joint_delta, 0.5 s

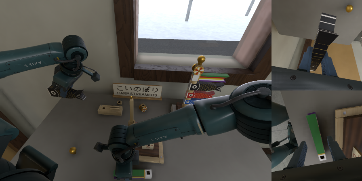R joints 92 -22 -120 91 -88 62 -3, 258 142 72, 3 -5 -100, 90 43 0, 48. L joints 92 81 -88 121 -107 116 -41, 336 456 274, -11 48 -87, -97 -25 -1, 21. Torso joints 408. Base. Camera 107 37 597, 70 34 -63, 43 -90 0

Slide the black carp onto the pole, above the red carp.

R503501502503501501500500 L840355202396638484532479 T498
